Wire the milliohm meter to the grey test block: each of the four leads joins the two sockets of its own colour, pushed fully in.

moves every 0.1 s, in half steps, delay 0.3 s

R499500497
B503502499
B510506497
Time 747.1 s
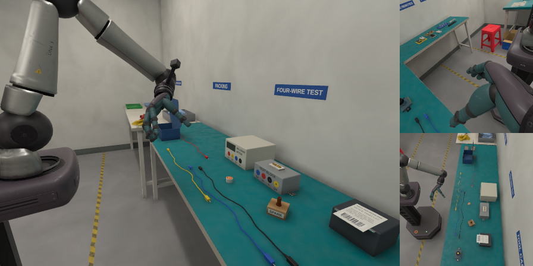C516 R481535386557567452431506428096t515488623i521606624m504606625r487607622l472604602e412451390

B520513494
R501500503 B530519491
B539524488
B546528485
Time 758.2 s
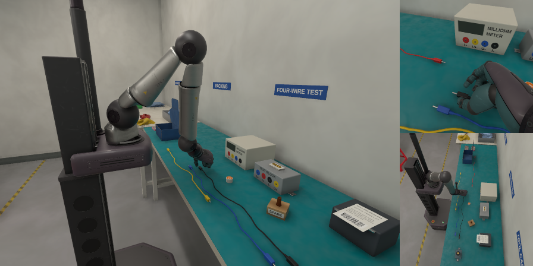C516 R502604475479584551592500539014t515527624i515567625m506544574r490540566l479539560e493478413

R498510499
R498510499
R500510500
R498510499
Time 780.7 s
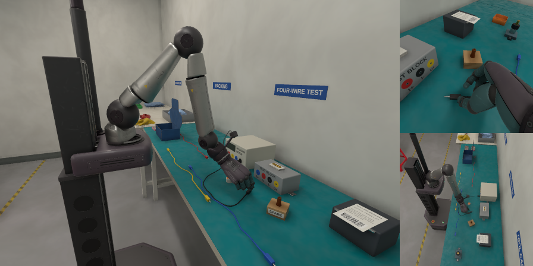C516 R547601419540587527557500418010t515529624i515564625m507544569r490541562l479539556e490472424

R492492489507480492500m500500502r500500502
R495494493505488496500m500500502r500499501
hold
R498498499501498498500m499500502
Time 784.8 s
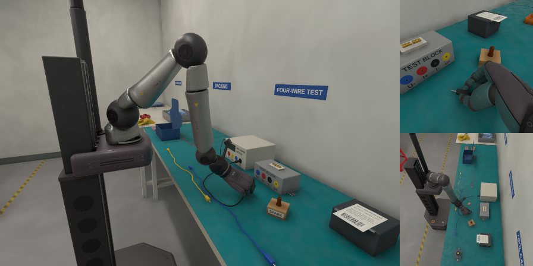C516 R549607422538581545577500436001t515535624i516557626m507544565r491541558l479540552e493481405

R524476520500546500500
R531482523500554500500t501512497i502488496r500501499
R536488526500554500500t502514496i503486495r500501499
R536494526500550500500t502516495i503484494
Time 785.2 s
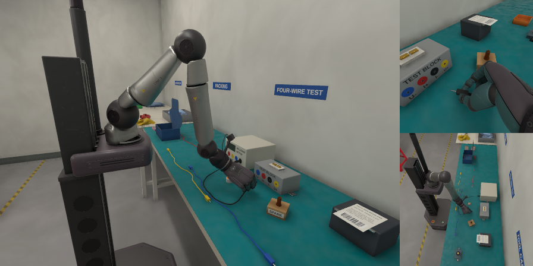C516 R552602423544581539566500425001t515535624i516557626m507545563r490542557l478541551e492477412

R539498525500536500500t502518494i503482493
R536502522500524500500t503519493i503480492
R526502514t502513496i501486495m500500499
R512500507t502509497i498490496
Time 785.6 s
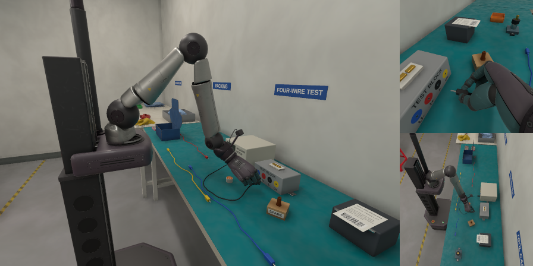C516 R558600427554581524541500409001t515535624i517557626m507545563r490543556l478542551e494476429

Rt505509497i493491496
Ri499490496
Ri501491497
hold
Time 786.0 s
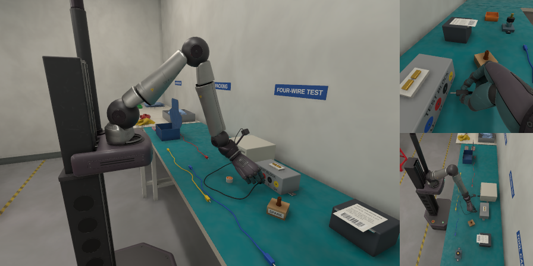C516 R563601429556581520534500406001t514535624i517557626m507545562r490543556l478542551e496478435

hold
R504498500500492500500
R512498499499484502500
R515498501
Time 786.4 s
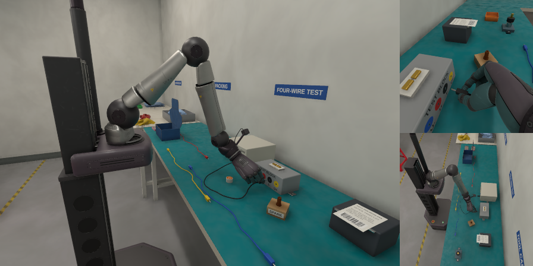C516 R563601429555581520534500406001t517535624i516557626m507545562r490543556l478542551e496478436

R516498504499492502500t501510497
R513498505
R511500506
R507500504500502500500
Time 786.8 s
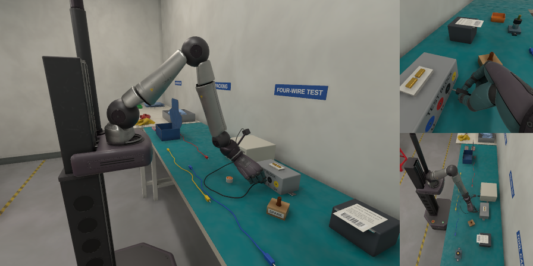C516 R565600430553581523540500408001t517535624i516557626m507545562r490543556l478542551e496478434

R507500504500504500500
R507498504500506500500
R506498506500506500500
R508498507501506498500t501510497i502489496
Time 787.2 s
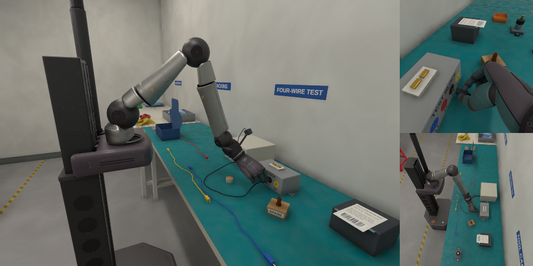C516 R567601431553582523540500409001t517535624i516557626m507545562r490543556l478542551e496478435

R508498507501506498500t502512496i502487495
R507498504t503514495i503485494
Rt503516495i503483494
Rt504518494i504481492
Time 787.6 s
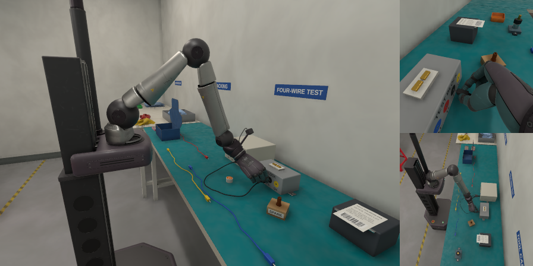C516 R568601431554581521537500407001t515535624i516557626m507545562r490543556l478542551e496479437

R504498505500500500500t504520493i503479491
Rt504519493
Rt505519493i498478490
hold
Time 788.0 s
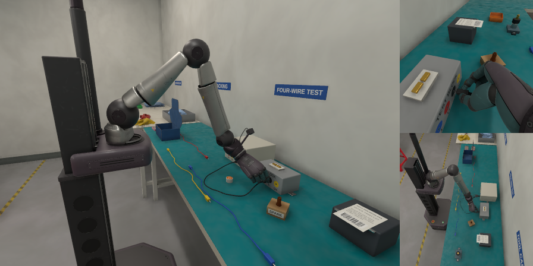C516 R568601431554581521535500406000t515536624i520557626m507545562r490543556l478542551e496479437

R500498504t507519493
Rt508517494i503483493
Rt508519493i503482492
R500500500t507518494i503483493
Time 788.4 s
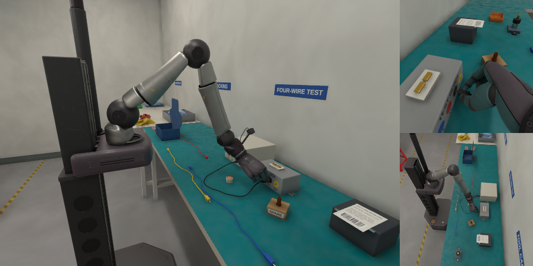C516 R569600432554581521535500406000t513535624i516556626m507545562r490543556l478542551e496479438

R501498503t507519493i503482493
R503498506500502500500
R505498507t508523491i504478490
R508500511500504500500t508526489i505474487
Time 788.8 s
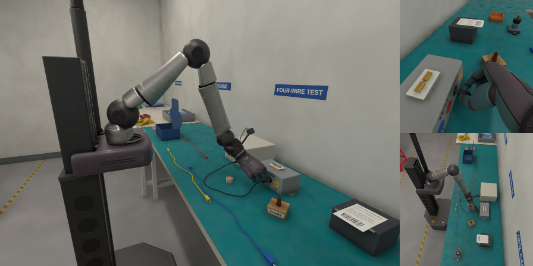C516 R569601432554581521536500407000t514535624i516556625m507545562r490543556l478542551e496479438

R509500512t508529487i506470485
R513500514501504498500t509533484i506467481
R514500517501504498500t510536481i508464478
R516500517t511537480i509462477
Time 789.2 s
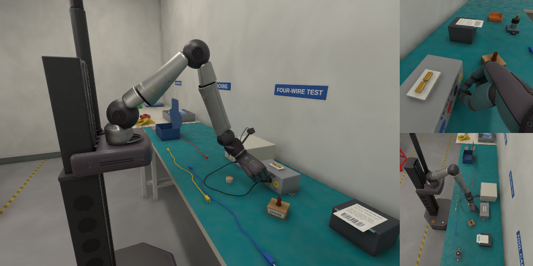C516 R569600432554582519534500406000t514536624i517557626m507545562r490543556l478542551e497479439

R516500520501502498500
R520500522501502498500t507536480i508462476
R522500523
hold
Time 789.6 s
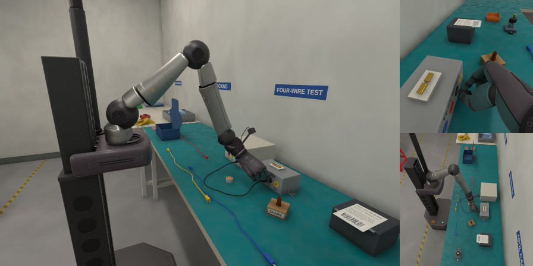C516 R569600433555582518531500405000t513537623i516557626m507545562r490543556l478542551e497480440

R511502517502500501500t512532483
hold
hold
Rt514531484
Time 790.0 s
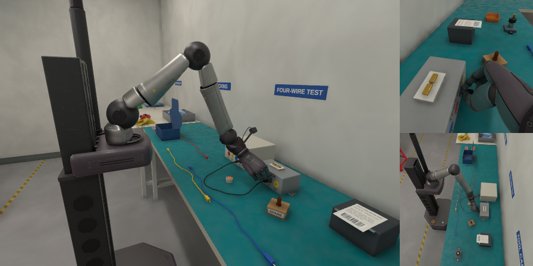C516 R571600434556581516529499404000t508541621i516560626m507545562r490543556l478542551e497480441

hold
R504502514t507516494i503477491
R501502512t499500500i500499500
R497502510t500498500i501502500
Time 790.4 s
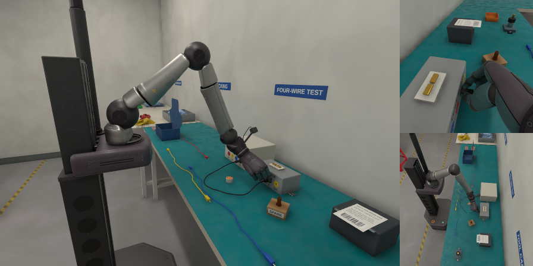C516 R571600434556582516528500404000t508542621i516561626m507545562r490543556l478542551e497481442

R494502506t500496500i500503500
R492498502t502491501i500502499m500500502r500499502l500499501
R493494501t504491502i500500498m500499507r500497503l500499504
R485484499t505493502i500498498m500499505r500498506l500499503
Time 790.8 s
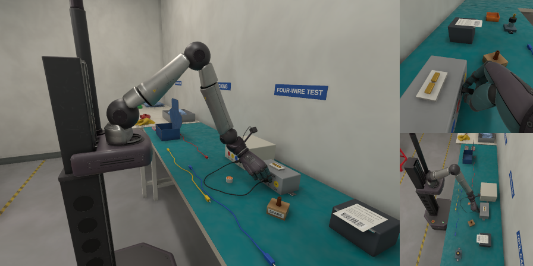C516 R571600435556582517529500404000t507541621i515565627m507545562r490543556l478542551e497480442

R473470499t505496502i500496498m500499508r500499504l501499505
R452460504500494500500l500500503
R430456512500486500500t502499501i500496500m500500505r500501504l500500503
R412458521500470500500i500499500l500500502e449444477
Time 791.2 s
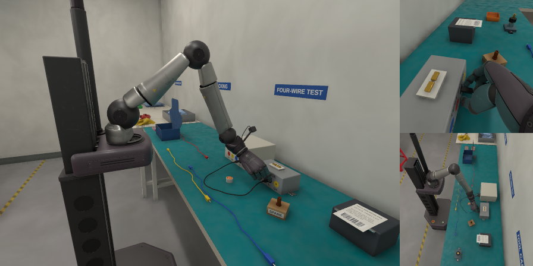C516 R570599435555582517530500404010t512531623i515568625m507544568r490540560l478540554e496479442

R399464527501454498500t501499500i500500501m499500502r500500502e448446461
R395474534501440498500r500500502e454454446
R395482539500432500500r500499501l501500501e461464438
R401488540500430500500e468474433
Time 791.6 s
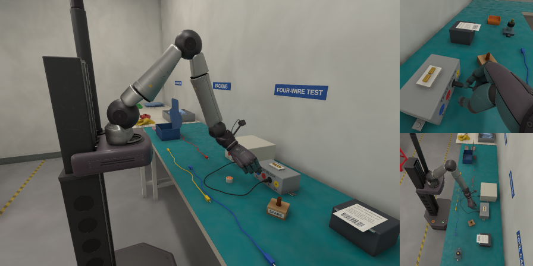C516 R558592438553582523540500408009t514530625i515564625m507543573r490541564l478540558e489471440

R406492540502430501500r500499501l500499501
R410496540503428499500l500499501
R412498541503428499500
R414500542503428499500
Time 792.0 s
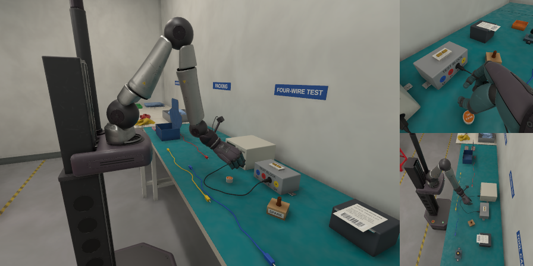C516 R540589445541582541571499430010t515529624i515565626m506543574r490540566l479540559e482464430

R415502543500428500500
R415504543500428500500
R415508545500428500500
R414512547502428501500
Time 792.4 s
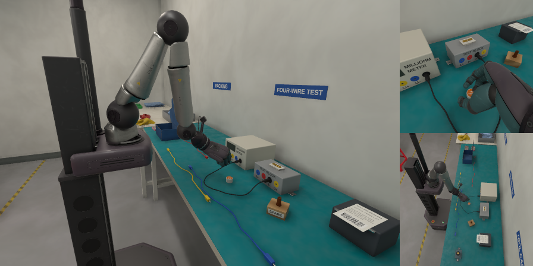C516 R525589453521581555594500465010t515529624i515565626m506543574r490540566l479539560e479463419

R412518550503430499500
R414524549503434499500
R419530549500442500500
R432534543500454500500
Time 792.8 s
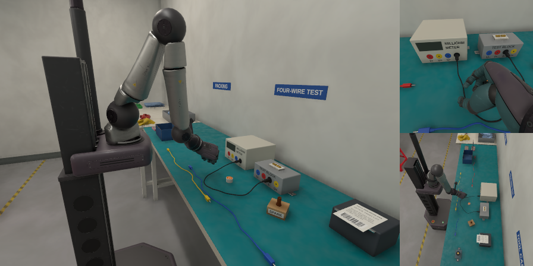C516 R509590461497581558600500506010t515529624i515565626m506543574r490540566l479539560e477464410

R449536536500468500500
R466532525500482500500
R482520513
hold
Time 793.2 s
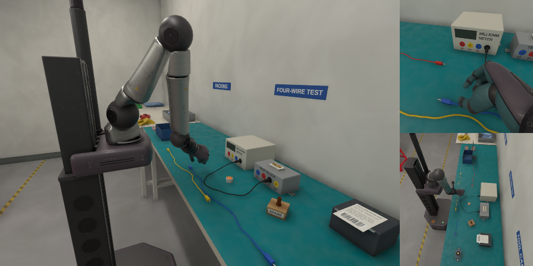C516 R495595469478581554593500537010t515529624i515565626m506543574r490540566l479539560e482470405

hold
hold
R494506511500502500500
R489514521502504501500
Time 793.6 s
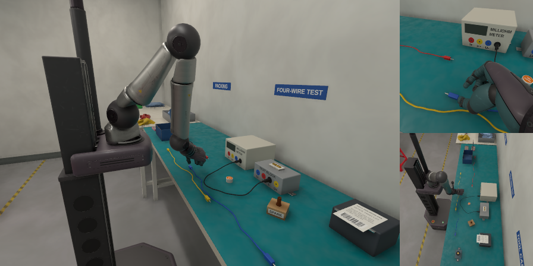C516 R492599471475581553591500542010t515529624i515565626m506543574r490540566l479539560e488475406

R485524528502506501500
R485532528502508501500
R486534522500506500500
R490532515
R493528508
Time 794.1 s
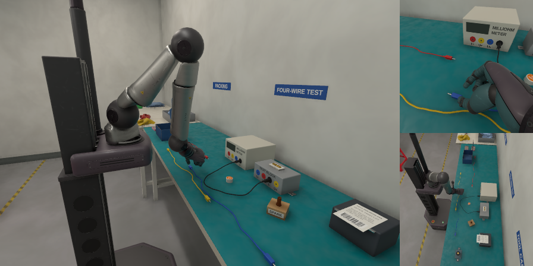C516 R491601474476580554591500541010t515529624i515565626m506543574r490540566l479539560e492478408

R495522504
hold
hold
hold
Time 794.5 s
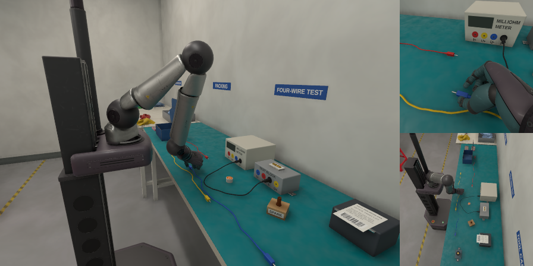C516 R490606477477580555592500538010t515529624i515565626m506543574r490540566l479539560e499486411

R500500500t500505500i500494500
hold
Ri500494500
Rt500505500i501493500
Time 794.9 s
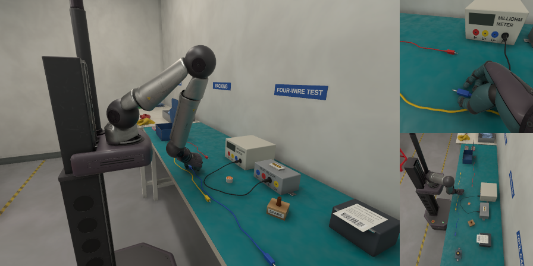C516 R489608478477580555592500538010t515529624i515565626m506543574r490540566l479539560e500488412

Ri501494500
Rt500501500i500497499
Rt501508497i502491496m500500499r500501499l500500499
Rt502515494i503484493m501500497r500500497l501500497
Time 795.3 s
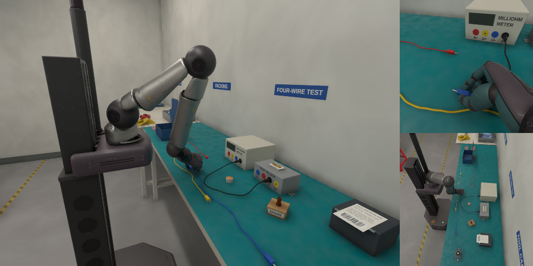C516 R489608478477580555592500538002t515534625i516558626m506543574r490540566l479539560e500488412

R498498499t501512496i502489496
R498494499t501509497i501492497m500500497r500500497
R498488499m500500497r500500497l501501497
Rm500500497r500500497
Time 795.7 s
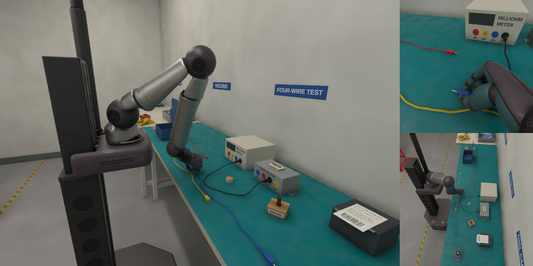C516 R489608478477580555592500538000t515534624i517556625m506543572r490540564l479539558e500488412

Ri501491497m500500497r500500497
Rm500500497r500500497l500500498
R498498499
Rm500500497r500501497l500500498
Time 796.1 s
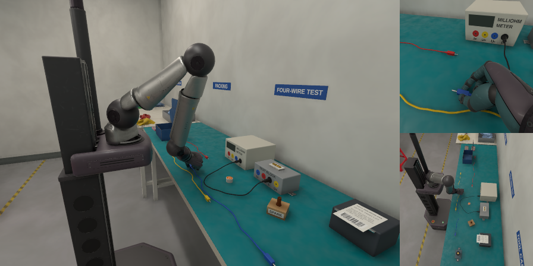C516 R489607478477581555592500538001t515534624i516557625m506543569r490540561l479540555e499487412

hold
R497490501
R496474503t501508498i501492498m500501498r499501499l500501499
R494454515t501507498i501493498r499502499
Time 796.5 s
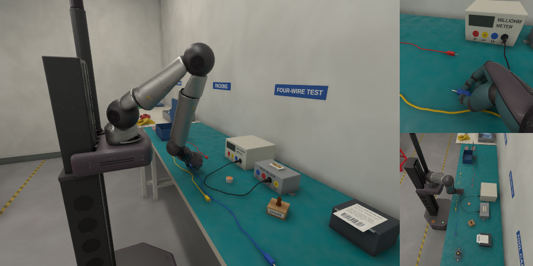C516 R489607478477580555592500538001t515534624i516557625m507544566r491540558l479540553e499486412

R489438533m500501499
R488430560500504500500r500501500l500501500
R489430583500512500500m500500501
R501440591500528500500r500500501
